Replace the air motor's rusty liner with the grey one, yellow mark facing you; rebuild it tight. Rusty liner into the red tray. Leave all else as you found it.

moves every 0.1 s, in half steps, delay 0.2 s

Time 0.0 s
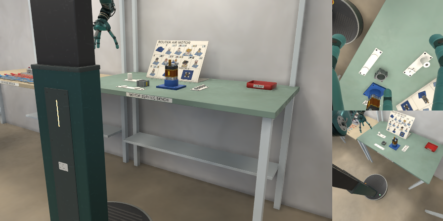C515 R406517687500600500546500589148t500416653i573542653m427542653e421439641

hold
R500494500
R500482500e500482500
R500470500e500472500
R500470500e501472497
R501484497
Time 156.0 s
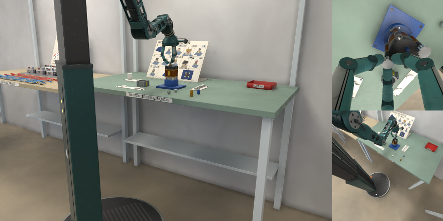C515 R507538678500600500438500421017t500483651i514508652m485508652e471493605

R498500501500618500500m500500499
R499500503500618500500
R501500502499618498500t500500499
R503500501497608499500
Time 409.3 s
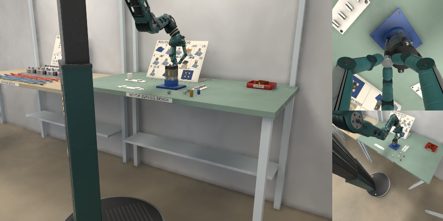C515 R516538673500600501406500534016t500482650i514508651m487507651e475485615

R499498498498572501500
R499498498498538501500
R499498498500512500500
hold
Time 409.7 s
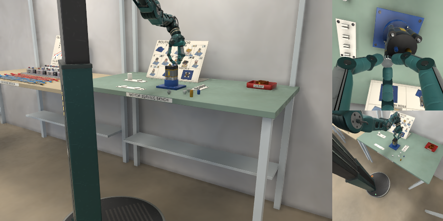C515 R517538673500600500441500581016t500482650i514508651m487507651e480469626

hold
hold
R499498498500494500500t500504498i493496496m507496496
R499496498500482500500t500501500i499500500m501500500
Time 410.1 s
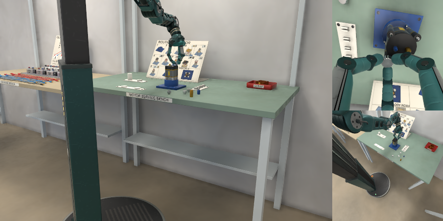C515 R517538673500600500442500582016t500482650i514508651m487507651e481467627

R497494499500450500500t500499500i501500500m499500500
R498496501501420502500
R499498498500398500500
R499500498500384500500
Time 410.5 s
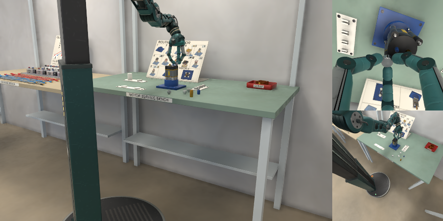C515 R516538673500600500425500566019t500481651i516509651m486508651e479472625

R499502498500376500500
R502504499500374500500
R501504497502374499500
R501502497502374499500
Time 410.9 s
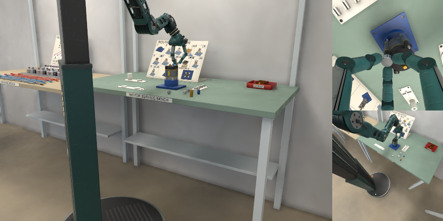C515 R516538673499600499400499490020t500480651i516509651m486508651e474487612

R502500499502402499500t500497501i502501501m498501501
Rt500502500i496498499m504498499
R500502500500492500500t500507497i490494495m511494494
R500502500500506500500t500511496i486492493m515492492
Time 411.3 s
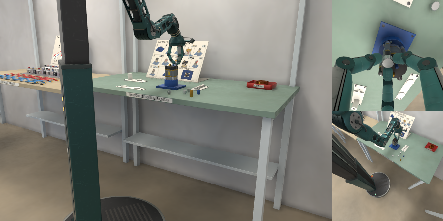C515 R517538673500600500434500425022t500479651i517510651m485509652e475494603

R500500500500532500500
R500500500501578502500t500507497i487493493
R500500500501612502500
R500500500500626500500
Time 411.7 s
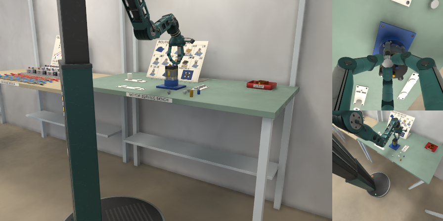C515 R516538672500600500424500435016t500483650i515508651m487508651e474494603

R498500501499626498500
R498500501497626499500
R500500500498618501500
R500500500500604500500
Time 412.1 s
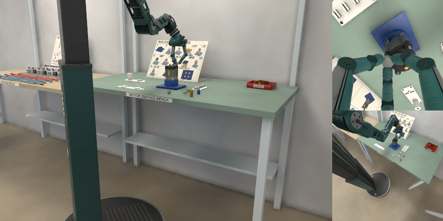C515 R517538673500600501400500505016t500483650i514508651m487508651e474487612

R500500500500592500500i489494494m512493493
R498498501500562500500t500503498i494497497m506497497
R498496501498522501500t500499500i500500501m500500501
R498496501500474500500i501500500m499500500
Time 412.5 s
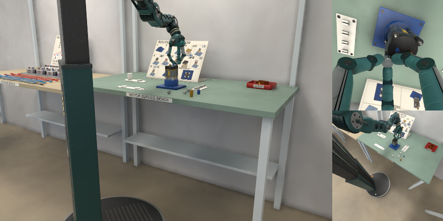C515 R517538673500600500431500572016t500483650i514508650m487508651e479472625

R498496501501432502500
R497498499500406500500
R499498498500388500500
R499502498500378500500
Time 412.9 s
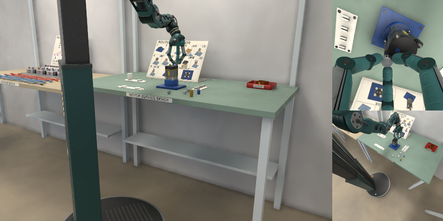C515 R516538673499600500419499558020t500481651i516509651m485508651e478475623

R501504497500374500500
R501506497502374499500t500502499
R501504497502374499500
R502502499502386499500t500499501
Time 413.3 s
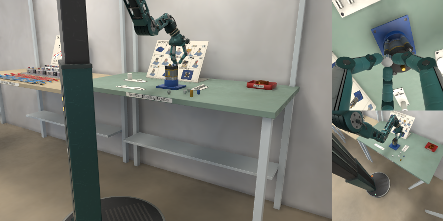C515 R516538673499600499403499478019t500481651i516509651m486508651e474489611

R503500501502432499500t500503499i493496497m507496497
R502500499502478499500t500508497i488493494m512493494
R500500500500504500500t500509496i486492493m514492493
R500500500500518500500
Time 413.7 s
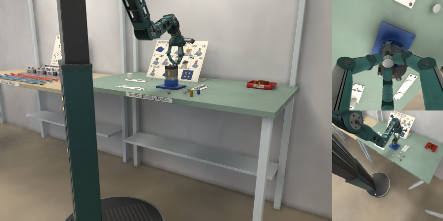C515 R516538673500600500435500424018t500482651i515509651m486508651e475494602

R500500500500558500500
R500500500500600500500m512493493
R500500500498622501500
R500500500498628501500
